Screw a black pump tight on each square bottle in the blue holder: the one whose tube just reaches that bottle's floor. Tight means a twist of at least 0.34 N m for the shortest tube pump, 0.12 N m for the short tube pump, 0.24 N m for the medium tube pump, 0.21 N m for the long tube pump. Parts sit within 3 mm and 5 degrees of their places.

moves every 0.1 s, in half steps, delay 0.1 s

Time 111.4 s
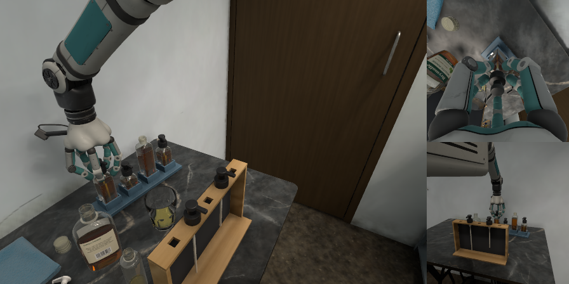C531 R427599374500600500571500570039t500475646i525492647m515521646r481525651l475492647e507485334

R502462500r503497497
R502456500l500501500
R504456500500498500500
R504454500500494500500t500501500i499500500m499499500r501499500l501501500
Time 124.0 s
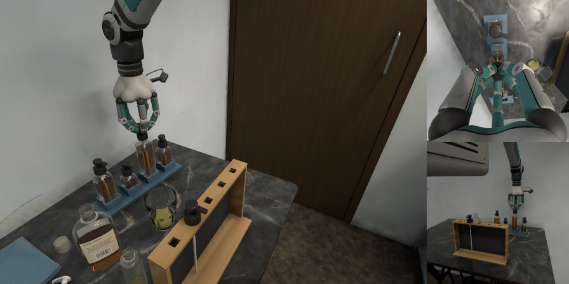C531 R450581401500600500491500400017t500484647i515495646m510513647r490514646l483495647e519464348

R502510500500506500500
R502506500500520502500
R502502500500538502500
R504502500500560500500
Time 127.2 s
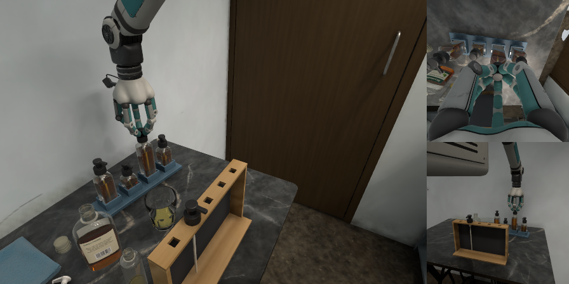C531 R449583402500600500600500509020t500483647i516495646m511514647r489516646l482496646e518467348

Rt500497500i503499500m502503500r498502500l497498500
R504500500t500496500r498503500l497497500
Rl497497500
Rt500499500r500501500l499499500
R504496500r501499500
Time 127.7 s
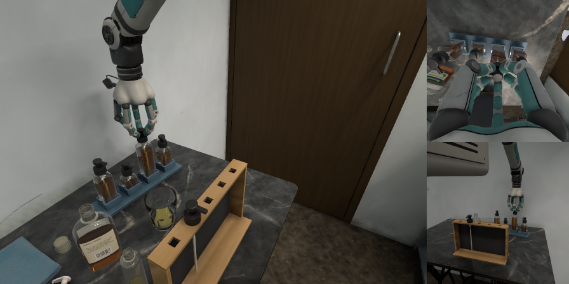C531 R449584402500600500600500509027t500479647i518494646m513517647r487518646l479493646e518467348

R504484498500496500500i501500500l501501500
R504472498500492500500t500499500r500499500l501500500
R502468500500490500500i502500500
R504474500500482500500t500498500i502499501m501502500r499501501l499499500
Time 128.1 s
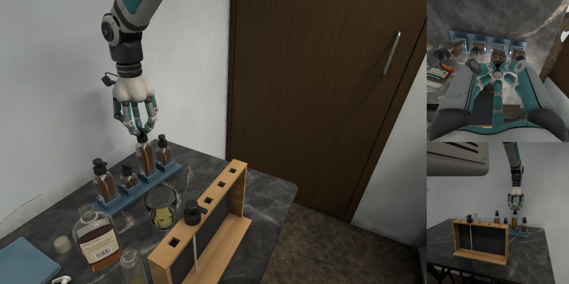C531 R449581402500600500599500512026t500479647i519494646m513517647r488517646l479494646e518465348

R504482500500460500500t500497500i504499501m502503500r498503501l497499500
R502488500500436500500t500497500
R502494500500416500500
R502498500500402500500r499501500
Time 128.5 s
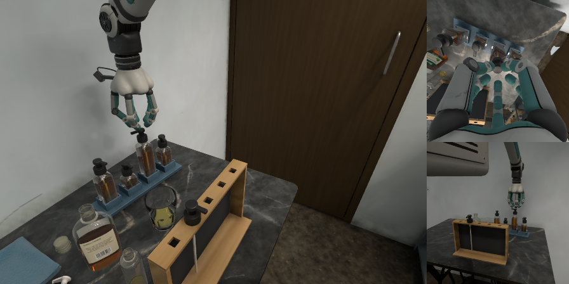C531 R449577402500600500592500540031t500476647i522493647m514519647r486519647l477493646e519462348

R504498500500396500500
R504498500500396500500
R504498500500396502500
R502498500500396502500
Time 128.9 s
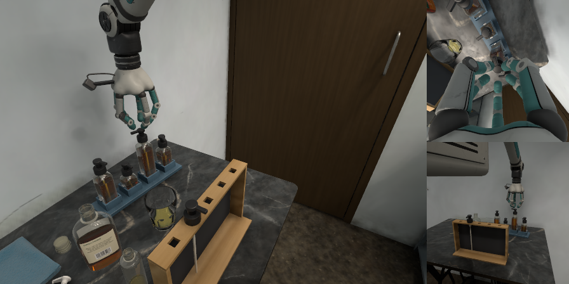C531 R449577402500600500540500591033t500475647i523493647m515520647r486520647l477492646e519462348

R502498500500396500500
R502498500500394500500
R504498500500394500500
R504498500500396500500
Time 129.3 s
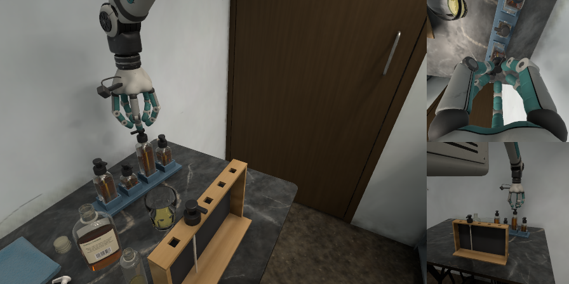C531 R449577402499600500455500589033t500475647i523493647m515520647r486520647l477492646e519462348

R504498500500396500500
R502498500500394500500
R502498500502394500500
R502498500502396500500
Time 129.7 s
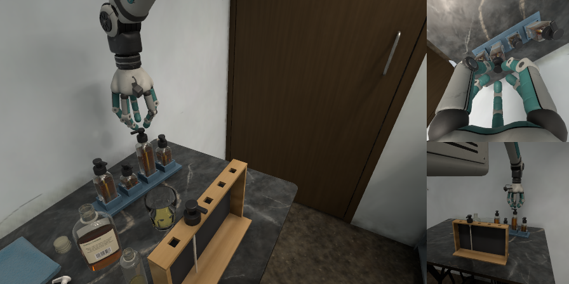C531 R449577402500600500405500532033t500475647i523493647m515520647r486520647l477492646e519462348

R504498500500396500500
R504498500500396500500
R502498500500396500500
R502498500500394500500
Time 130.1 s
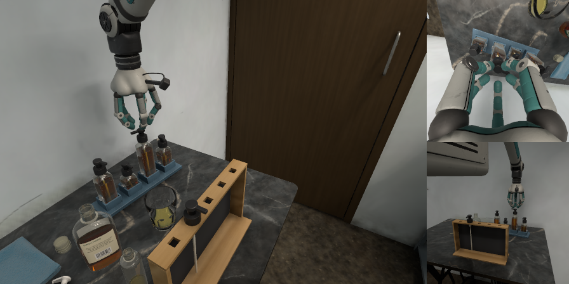C531 R449577402500600500406500465033t500475647i523493647m515520647r486520647l477492646e519462348

R504498500500394500500
R504498500500396502500
R502496500500396502500
R502498500500396500500
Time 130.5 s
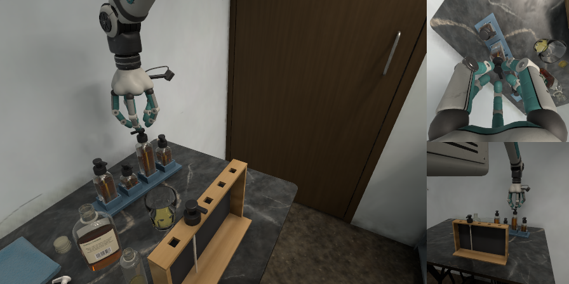C531 R449577402500600500458500409033t500475647i523493647m515520647r486520647l477492646e519462348

R502498500500406500500
R504498500500418500500
R504496500502440500500
R504498500500464500500
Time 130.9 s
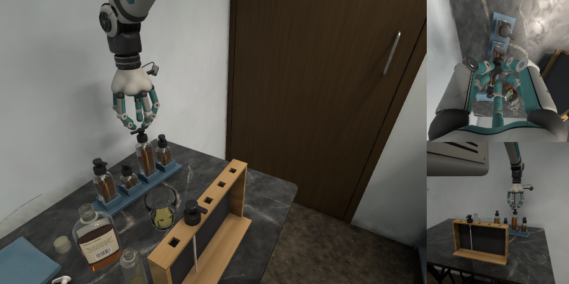C531 R449577402500600500526500403033t500475647i523493647m515520647r486520647l477492646e519462348

R502498500500484502500
hold
R502498500500498500500
hold
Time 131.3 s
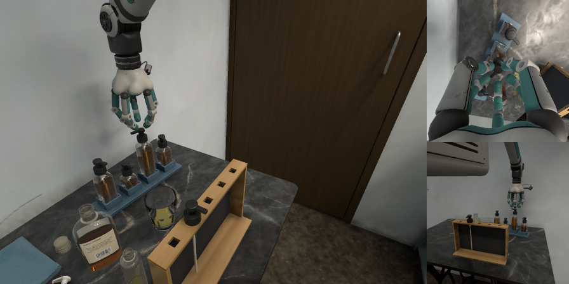C531 R449577402499600500542500409033t500475647i523493647m515520647r486520647l477492646e519462348

hold
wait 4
R504500500
R504504500
R504510500
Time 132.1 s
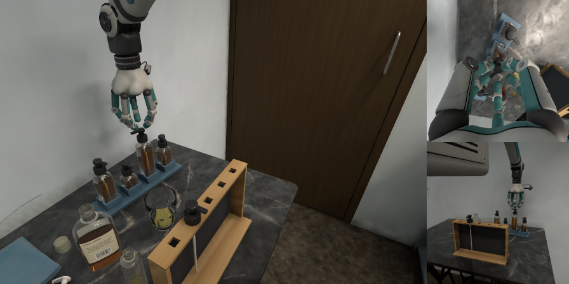C531 R449578402500600500543500410033t500475647i523493647m515520647r486520647l477492646e519462348

R502516500
R502518500
R502518500
R504514500
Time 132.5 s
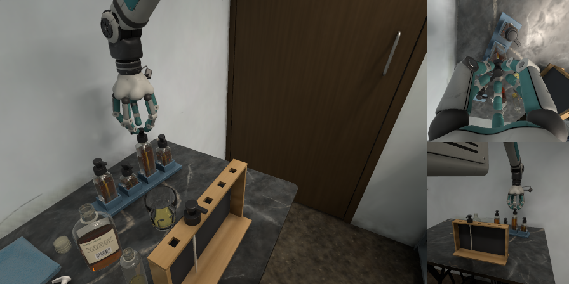C531 R449581402500600500543500410033t500475647i523493647m515520647r486520647l477492646e518465348

R502506500t500502500i497501500m498498500r501498500l501500500
R502500500t500505500i494502500m496495500r503495500l504501500
Rt500505500
Rt500505500i494502499m496495499r504495500l505502500
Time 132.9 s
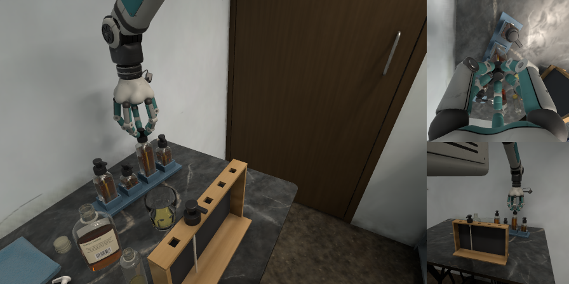C531 R449583402500600500543500410027t500478647i520494647m513517647r487518647l478493647e518466348

Rt500505500i494502499m496495499r504495499l505502500
Rt500505500i494502500m496495500r504495500l505502500
Rt500505500i499500500m500499500r501499500l500500499
Rt500503498i495502497m497495497r503495497l505502497
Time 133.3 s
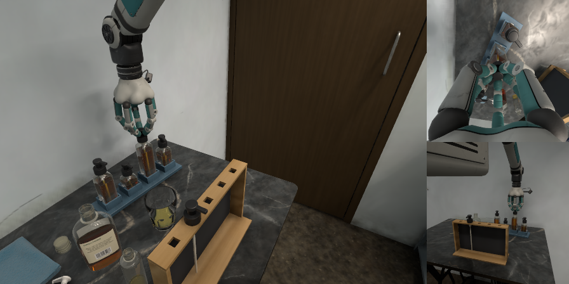C531 R449583402500600500543500410019t500483647i516495648m510514648r490514648l482494647e518466348

Rt500506496i490503494m494491494r507491494l509503495
Rt500508494i486504491m491488491r509488491l512505493
Rt500505497i491503495m494492495r506492495l507503497
Rt500505497r506492495l505504497
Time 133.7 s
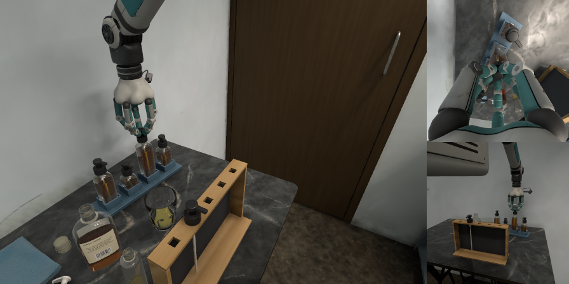C531 R449583402500600500543500410017t500484646i515495647m509513647r490514647l484494646e518466348

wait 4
R502496500
hold
hold
R502496498500520500500
R502498498500542500500
R504498498500566500500
R504500498500584500500t500506497i491505494m493491494r506491494l506504497
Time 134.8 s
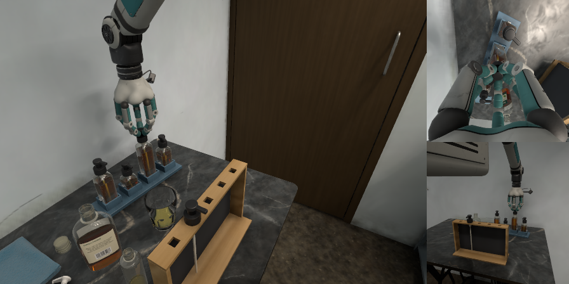C531 R449583401500600500523500403017t500483646i515494647m510513647r491514647l484495646e518466348

R504500498500598500500t500507496i490506493m492491493r507490493l507504496
R502500498500604500500t500508496i489507493m492490493r507489493l508504496
R502500498500606500500r507489493
R502498498500608500500
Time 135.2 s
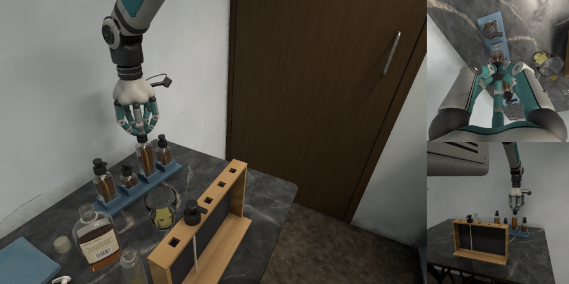C531 R449583401500600500461500408017t500484646i515494646m510512646r491514647l484495646e518466348

R502498498500608500500
R502500498500608500500
R502500498498608502500
R502498498498608502500
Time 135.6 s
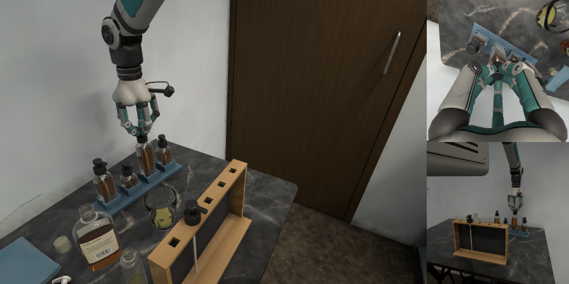C531 R449584401500600500404500473017t500484646i515495646m510512646r491513647l484495646e518466348

R502498498500608500500
R502500498500606500500
R502498498498606500500
R502498498498608500500
